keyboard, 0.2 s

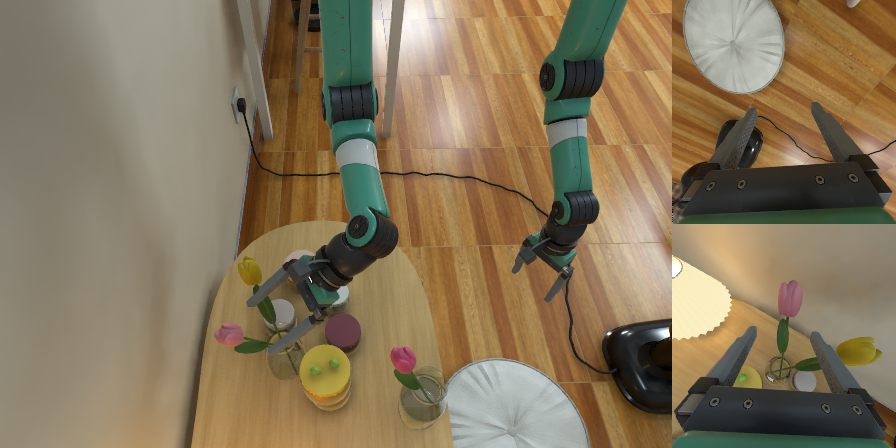R -131 722 313, -71 63 -30, -46 -10 88, 80. L 420 925 495, -2 100 -9, -58 6 81, 80. Base. Camera 991, -2 81 58, 100 2 0

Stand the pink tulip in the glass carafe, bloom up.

R> a19 f16 s5 x32
